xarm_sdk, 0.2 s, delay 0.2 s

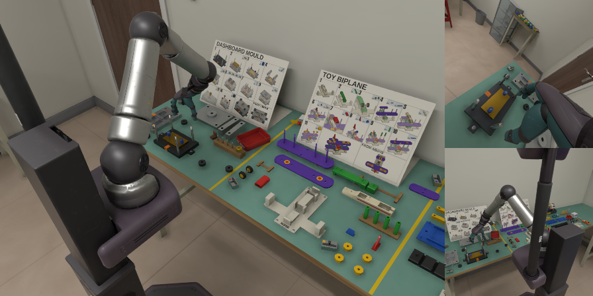R 497 308 145, -2 1 -100, -20 98 1, 81, tips 15 1 124, 23 97 126, 6 97 125, -10 40 66, -22 39 59. Base. Camera -234 -682 941, 53 57 -63, 69 -72 -8
arm.set_servo_cartesian([496.7, 308.0, 145.5, 179.4, -0.9, -168.7])
arm.set_gripper_position(720)
arm.move_thumb(14.8, 0.5, 124.4)
arm.move_index(23.4, 96.6, 125.6)
arm.move_middle(5.9, 96.9, 125.0)
arm.move_ring(-9.8, 40.0, 65.6)
arm.move_little(-21.5, 38.8, 59.1)
base.move(0.0, 0.0, 0.0)

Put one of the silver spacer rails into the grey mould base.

arm.set_servo_cartesian([608.9, 261.5, 134.6, 178.3, -0.3, -177.6])
arm.set_gripper_position(382)
arm.move_thumb(14.8, 22.6, 124.5)
arm.move_index(23.4, 77.7, 125.3)
arm.move_middle(5.9, 78.5, 125.1)
arm.move_ring(-9.9, 39.9, 65.6)
arm.move_little(-20.7, 38.9, 58.3)
